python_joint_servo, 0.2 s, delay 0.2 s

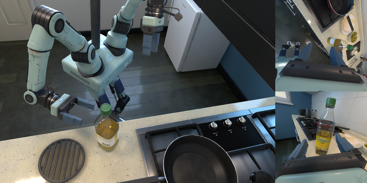R joints 68 7 -14 127 85 92 7, 233 -457 1052, 97 24 -7, 24 -92 31, 94. L joints -47 32 12 55 -20 82 -124, 345 -177 1245, 22 -37 -90, 0 -93 38, 62. Torso joints 326. Camera 583 -732 1702, -28 58 -76, 85 52 8
right.servo_j([1.194, 0.115, -0.237, 2.219, 1.486, 1.614, 0.129])
right.gripper.move(0.094)
left.servo_j([-0.826, 0.553, 0.216, 0.968, -0.345, 1.430, -2.160])
left.gripper.move(0.062)
torso.move(0.326)

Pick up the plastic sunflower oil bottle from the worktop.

right.servo_j([1.249, 0.187, -0.120, 2.316, 1.681, 1.585, 0.268])
left.servo_j([-0.797, 0.562, 0.275, 0.992, -0.380, 1.360, -2.443])
